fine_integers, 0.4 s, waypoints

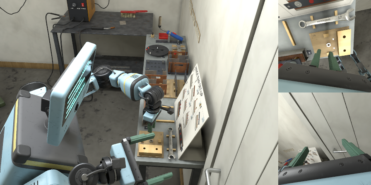R 413 -342 1260, 99 8 -7, 5 -96 -29, 110. L 568 77 909, -1 0 -100, -72 -70 0, 26. Base. Camera 212 -747 1827, 26 75 -61, 95 -32 1
41261,-34190,125993,-21196,2271,-19545,11000,56825,7681,90885,28943,-12204,-108,2592,0,0,0

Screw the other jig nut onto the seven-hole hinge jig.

41276,-34158,125993,-21195,2264,-19542,11000,56232,5824,86316,30756,-6231,-91,2592,4,-4,-2
